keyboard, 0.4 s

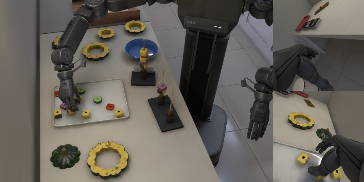R -243 978 932, 30 95 -3, -12 0 -99, 46, tips 13 10 104, 20 68 105, 6 68 106, -9 33 56, -18 33 50. L 437 964 799, 0 100 0, 31 0 95, 81, tips 13 10 103, 18 -89 104, 3 -90 105, -11 -90 102, -24 -88 86. Base. Camera 1850, 0 70 72, 100 0 0

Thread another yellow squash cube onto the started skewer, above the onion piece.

R> s1 x1
